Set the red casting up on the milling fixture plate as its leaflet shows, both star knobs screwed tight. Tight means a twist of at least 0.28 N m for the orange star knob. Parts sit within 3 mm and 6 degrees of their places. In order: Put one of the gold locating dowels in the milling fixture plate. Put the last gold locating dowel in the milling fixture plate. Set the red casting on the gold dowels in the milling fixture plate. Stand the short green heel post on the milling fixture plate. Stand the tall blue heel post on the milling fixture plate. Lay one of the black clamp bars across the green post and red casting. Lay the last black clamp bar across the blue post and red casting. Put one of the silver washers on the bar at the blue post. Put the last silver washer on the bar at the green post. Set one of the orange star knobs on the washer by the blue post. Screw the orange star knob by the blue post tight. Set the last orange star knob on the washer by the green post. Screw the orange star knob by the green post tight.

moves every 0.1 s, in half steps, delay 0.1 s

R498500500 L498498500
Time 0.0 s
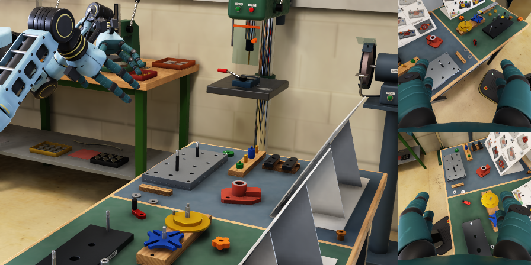C517 R453565565539565565580511441112t519434631i519566631m481566631r481434631e396580485 L444578679536565433411502454112t519566631i519434631m481434631r481566631e372598720

B501502499
B502507497
R498498500 L498500500 B505515494
B508523490
B510531487
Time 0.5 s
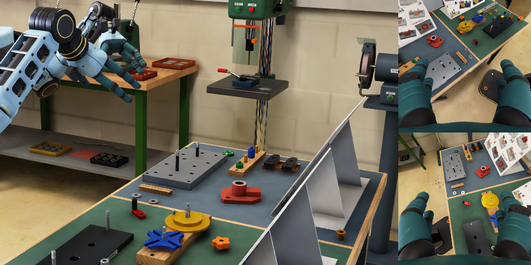C517 R454565567539565565580511441112t519434631i519566631m481566631r481434631e396580487 L446578681535566433411502455112t519566631i519434631m481434631r481566631e374598723

B512538484
B515544481
B517550478
B519555476
B521559475
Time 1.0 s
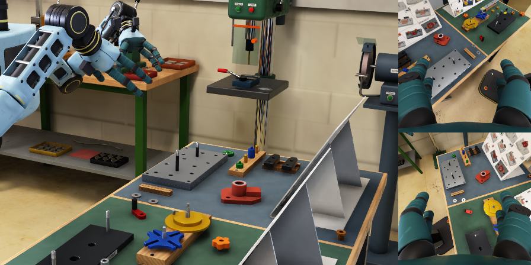C517 R460565582543565562576511435112t519434631i519566631m481566631r481434631e397580504 L460578696531565431408502461112t519566631i519434631m481434631r481566631e389598740

B522562473
B523566472
B523568471
B524569471
B524568470
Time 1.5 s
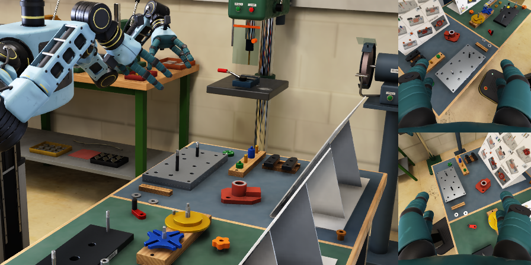C517 R472565604549565558569511428112t519434631i519566631m481566631r481434631e401580531 L483578718524565428405502470112t519566631i519434631m481434631r481566631e416598768

B524567471
B523565472
B522563473
B520560474
B519555476
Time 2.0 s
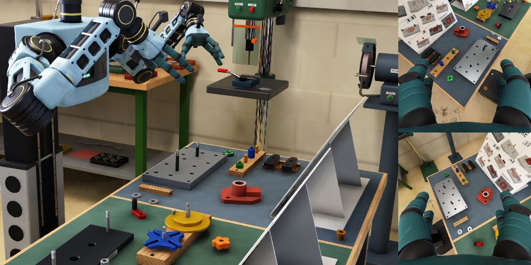C517 R486565624555565552561511422112t519434631i519566631m481566631r481434631e408580559 L508579737516565426402502480112t519566631i519434631m481434631r481566631e447598793

B517550478
B515544481
B513538484
B510531487
B508524490
